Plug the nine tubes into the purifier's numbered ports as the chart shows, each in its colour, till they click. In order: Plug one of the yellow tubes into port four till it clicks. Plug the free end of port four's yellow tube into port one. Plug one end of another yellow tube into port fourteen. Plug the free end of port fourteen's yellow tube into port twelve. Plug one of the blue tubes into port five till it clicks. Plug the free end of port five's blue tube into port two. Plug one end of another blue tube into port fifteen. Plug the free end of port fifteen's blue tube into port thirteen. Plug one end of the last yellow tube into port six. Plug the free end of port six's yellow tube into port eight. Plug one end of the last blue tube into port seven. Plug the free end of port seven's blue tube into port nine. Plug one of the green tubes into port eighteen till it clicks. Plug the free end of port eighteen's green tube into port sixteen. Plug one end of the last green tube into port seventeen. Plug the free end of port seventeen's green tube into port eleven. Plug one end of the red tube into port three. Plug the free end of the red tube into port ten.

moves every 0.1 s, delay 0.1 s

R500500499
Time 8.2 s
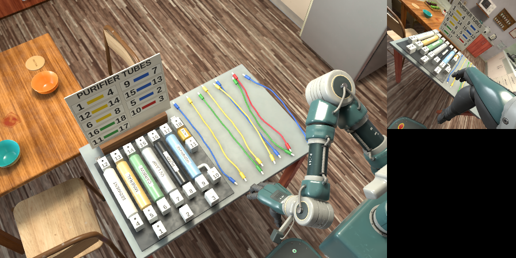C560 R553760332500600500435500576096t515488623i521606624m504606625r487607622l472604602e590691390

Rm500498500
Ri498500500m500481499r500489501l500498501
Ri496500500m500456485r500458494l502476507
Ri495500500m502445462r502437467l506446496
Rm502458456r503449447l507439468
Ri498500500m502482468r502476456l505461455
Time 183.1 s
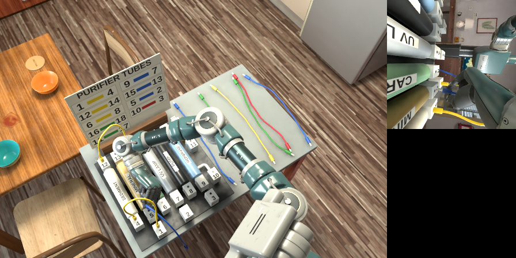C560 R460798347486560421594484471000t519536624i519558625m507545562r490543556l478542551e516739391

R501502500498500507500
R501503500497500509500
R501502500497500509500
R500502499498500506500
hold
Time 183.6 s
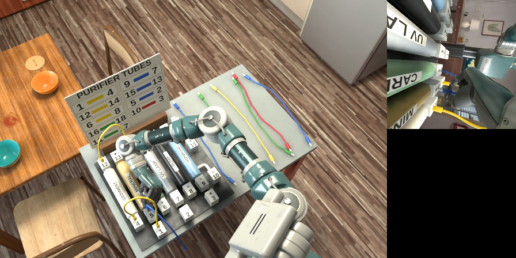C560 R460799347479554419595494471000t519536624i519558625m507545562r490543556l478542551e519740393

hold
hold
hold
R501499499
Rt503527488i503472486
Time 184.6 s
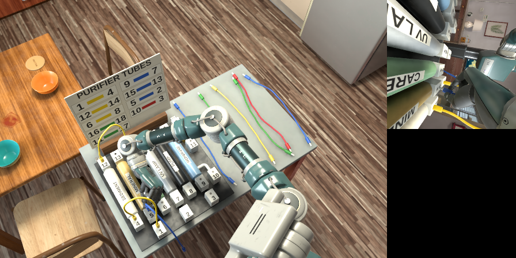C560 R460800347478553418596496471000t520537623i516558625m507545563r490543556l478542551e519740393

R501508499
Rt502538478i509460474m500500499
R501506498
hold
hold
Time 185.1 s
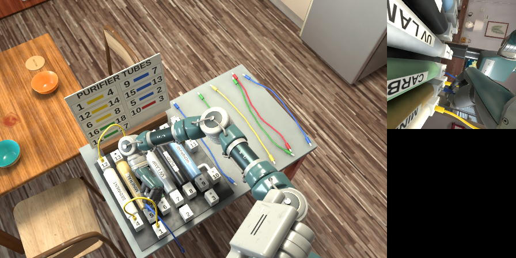C560 R460801347477553418596496471000t519538623i516559625m507545562r490543556l478542551e519741393

hold
Rt503537479i510458473
hold
hold
hold
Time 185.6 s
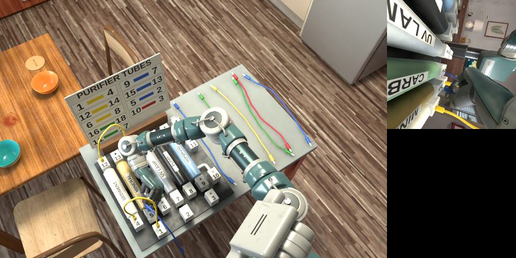C560 R460801347477553418596496471000t518540623i516560625m507545562r490543556l478542551e519741393

Rt503535480i510456472
hold
hold
hold
Rt505533481i511454470
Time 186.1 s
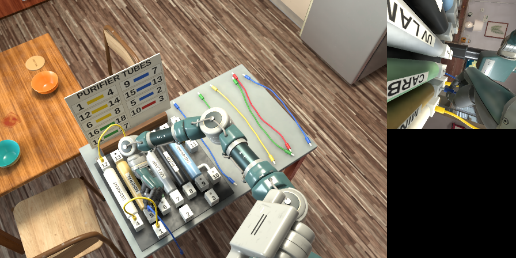C560 R460801347478553418596496471000t516541622i515561625m507545562r490543556l478542551e519741393

hold
hold
R500501499
R500497499
R500494499
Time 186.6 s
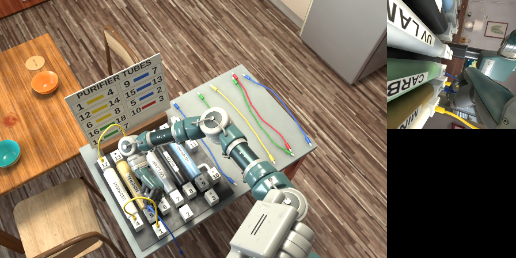C560 R460801347478553418596496471000t517540623i515561625m507545562r490543556l478542551e519741393

R500492498
hold
Rt502533481
hold
hold
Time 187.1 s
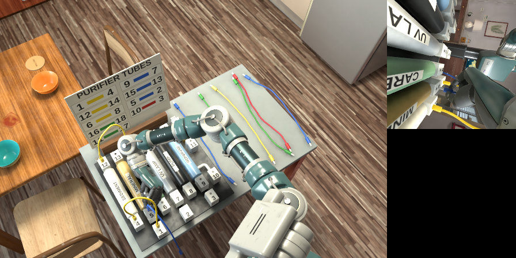C560 R460799347478553418596496471000t517540623i515561625m507545562r490543556l478542551e520740393

hold
R499500500503500502500
R498501500504500504500
R498500500504500504500
hold
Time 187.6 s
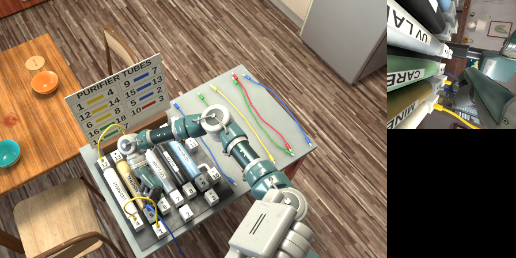C560 R459800348475556421596501471000t517540623i515561625m507545562r490543556l478542551e520739394

hold
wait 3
Rt502533482
hold
hold
hold
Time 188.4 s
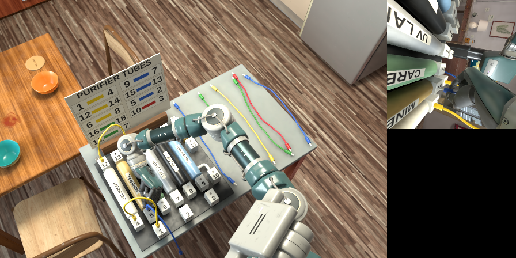C560 R459800348475556421596502471000t516540623i515561625m507545562r490543556l478542551e520739394

hold
hold
hold
hold
Rt509534481
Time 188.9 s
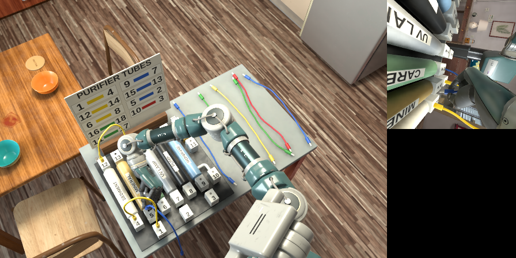C560 R459800348475556421596502471000t511540623i516560625m507545562r490543556l478542551e520739394

hold
hold
Rt512533481
hold
hold
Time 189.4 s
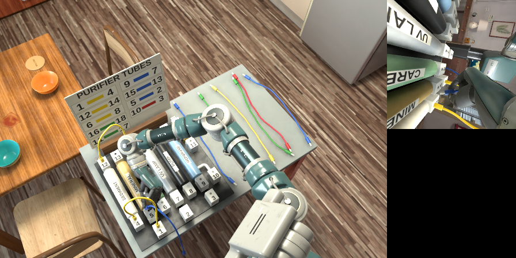C560 R459800348475556421596502471000t510540622i516560625m507545562r490543556l478542551e520739394

Rt513534481
hold
hold
hold
hold
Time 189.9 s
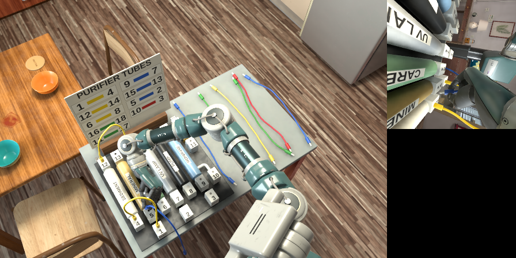C560 R459800348475556421596502471000t511540623i516560625m507545562r490543556l478542551e520739394

hold
hold
hold
hold
hold
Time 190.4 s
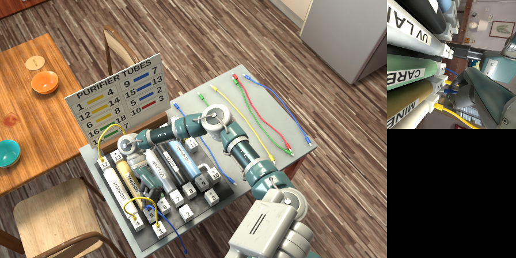C560 R459800348475556421596502471000t514539623i516560625m507545562r490543556l478542551e520739394

hold
hold
hold
hold
hold
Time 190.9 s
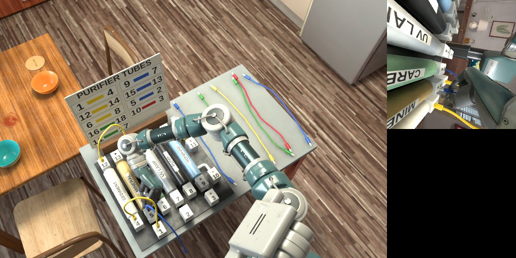C560 R459800348475556421596502471000t517539623i516560625m507545562r490543556l478542551e520739394

hold
hold
hold
hold
hold
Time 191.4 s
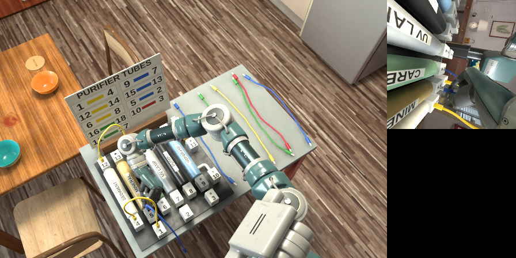C560 R459800348475556421596502471000t517539623i516560625m507545562r490543556l478542551e520739394

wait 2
R501501499496500500500
R502503498494500500500
R502505498495500500500
R501505498t505534481
R500505499
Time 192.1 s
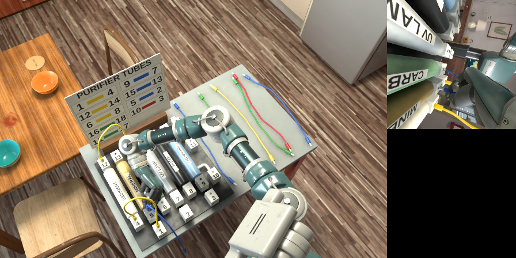C560 R459801348475551418596500471000t518539623i516560625m507545562r490543556l478542551e520741393

R500505499
hold
R501502498
hold
hold
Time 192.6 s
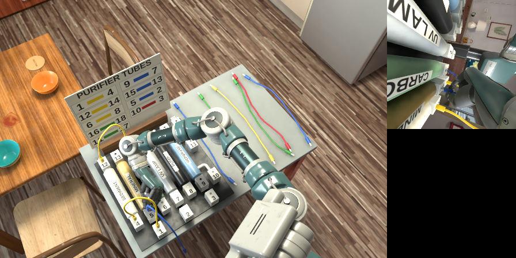C560 R459802348475551418596500471000t517539623i516560625m507545562r490543556l478542551e520742393

hold
R500505499
R499509499
R498512499
R498512499t505534481
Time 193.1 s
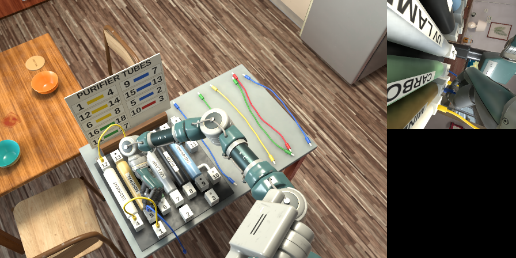C560 R459804348475550417596500471000t516539623i516560625m507545562r490543556l478542551e519743392

R498514500
R498514500
R498512500t506536478i510457474
hold
hold
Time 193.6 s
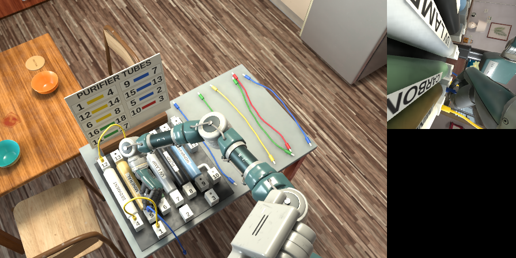C560 R458806348475550417596500471000t512543621i515564625m507545562r490543556l478542551e517745391

hold
hold
R501502498501500500500
R501497499
R501497499
hold
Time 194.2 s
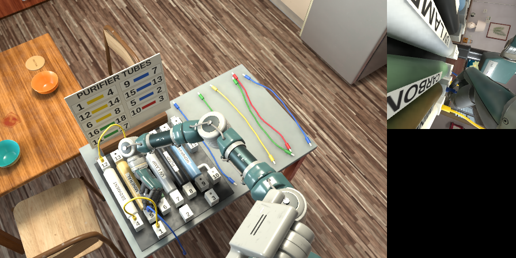C560 R458806348476551417596499472000t513543621i515564625m507545562r490543556l478542551e518745391

hold
hold
hold
R500500499t503518492i504474491e496497498
Rt499500500i500499500e496498498
R500501499t500499500i500501500
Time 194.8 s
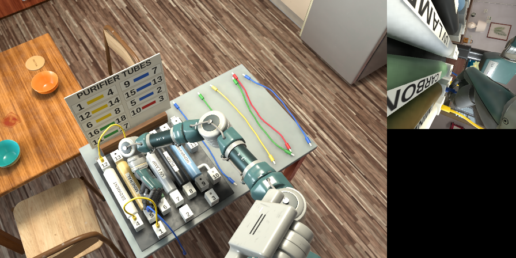C560 R458806348476551417596499472000t513542622i515563626m507545562r490543556l478542551e518743391

Rt501499499i500502499
Rt501499499i500501499
R501498500t501501500i500499500
R504492508t500497500i500503500
R507485518
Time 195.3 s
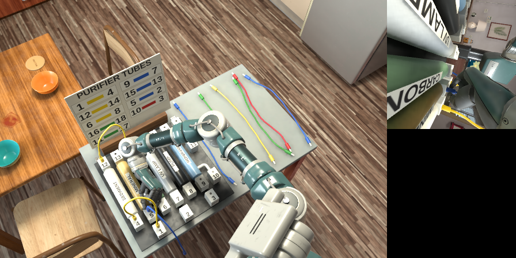C560 R458806349476551417596499471001t513540621i515567626m507545562r490543556l478542551e518743392

R512477528500501500500t500495501m500500501r500499501l500500501
R517472533500502500500t501492502i500499500m500499506r500498503l501498503
R523466534499503500500t501492502i500497500m499500507r500497505l501498505
R528463530499504500500t501493502m499500506r500498506l500499503
R534461522498507499500t501496501i500498500m500500502r500499504l500500502
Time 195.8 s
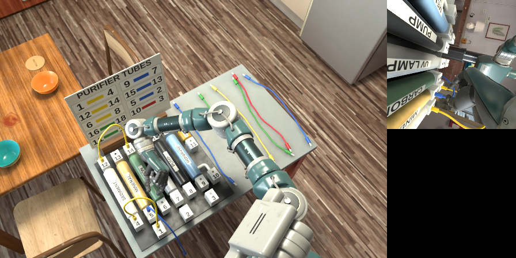C560 R466793364473550418595499468010t514531623i515568626m506544568r490541560l479540555e531735399

R539461512497509499500t501498501i500498500m500500502l500500502e553481517
R545466499496512499500m500500502r500500502e563483514
R548472487496514499500r500500502l500500502e573489508
R549482475496516499500m500500502r500500502l500500502e575493502
R548493467496518498500m500500502r500500502
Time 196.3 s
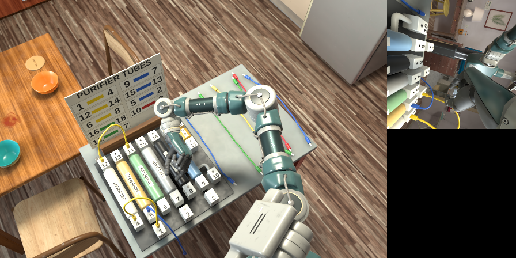C560 R487775366457547423587496450012t515528624i515566626m506544571r490540564l478540557e565728405

R544505463496519497500m500500502
R540513462496519497500m500500502l501500501
R535522462497519497500m500500502
R532529463498519497500l501499501
R528536465498519497500
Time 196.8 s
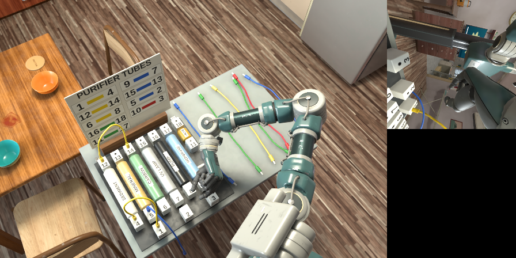C560 R505779350438545436568490427012t515528624i515566626m506544573r490540566l479540559e591728399

R524540466499520497500
R519545468500520497500
R516548470500519497500
R511550473501518497500
R507551476502518497500
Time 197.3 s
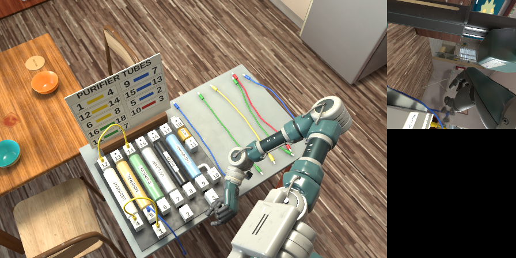C560 R516802334420547462535485408011t515528624i515566626m506544574r490540566l479539560e602729394

R504551479502517497500
R501550481502515497500
R497550482503514497500
R494550482504515498500e484549495
R490550483504515498500
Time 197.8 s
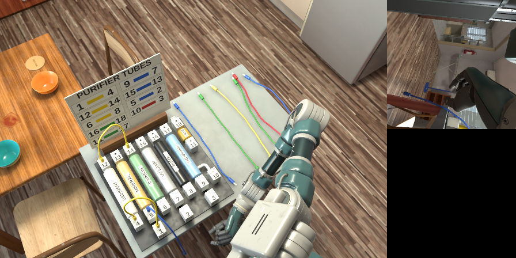C560 R516828325416552486508487401011t515528624i515566626m506544574r490540566l479539560e588746397

R486549484504515498500
R483542487503512499500
R482532492503509499500
R486519497502506500500
R493508498
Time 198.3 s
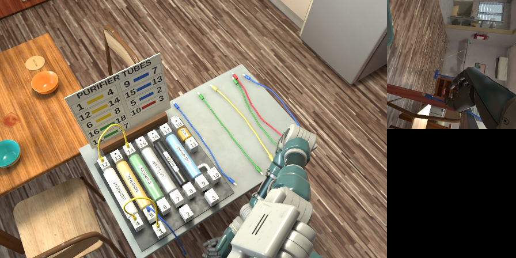C560 R508849319417555506487492401011t515528624i515566626m506544574r490540566l479539560e587768389

hold
R500500500
hold
hold
hold
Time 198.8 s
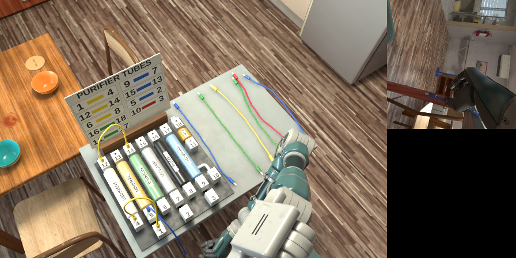C560 R508850320416554508486492401011t515528624i515566626m506544574r490540566l479539560e586768389

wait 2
R499501499501501499500
R492506498501504498500
R484512497500507497500
R479516498500508497500
R478517498501508497500e495521487
R478516498501508496500
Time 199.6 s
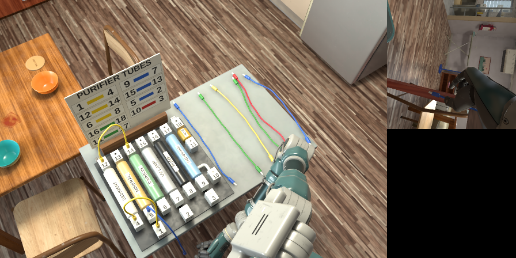C560 R501855320420558516477494403011t515528624i515566626m506544574r490540566l479539560e586776383

R479516498501508496500
R484515500
R487512502500503499500
R490510503500501500500
R492508502
